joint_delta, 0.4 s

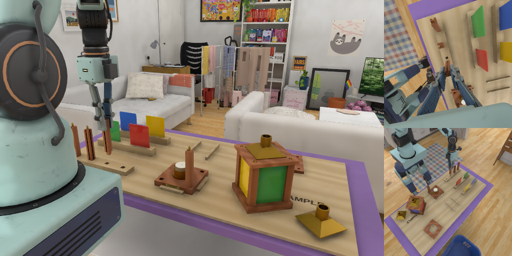R joints -5 23 27 119 -16 41 -47, 393 197 156, 1 0 -100, 100 0 1, 15. Torso joints 403. Base. Camera -166 -337 406, 85 40 -34, 42 -91 0

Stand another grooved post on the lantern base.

R623461497510535523350485
